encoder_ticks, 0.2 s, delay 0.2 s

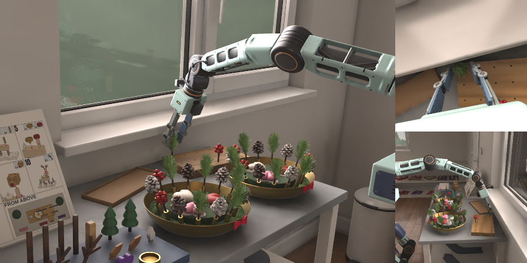R joints -18 76 -41 44 -131 -48 165, 822 41 98, 39 0 -92, 0 -100 0, 50. Torso joints 352. Base. Camera -306 1209 596, 63 -72 -28, -74 -67 6
1848,2911,1581,2553,555,1506,3924,50,352,0,0,2048

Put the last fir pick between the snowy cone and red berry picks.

1848,2911,1581,2553,556,1506,3924,37,352,0,0,2048
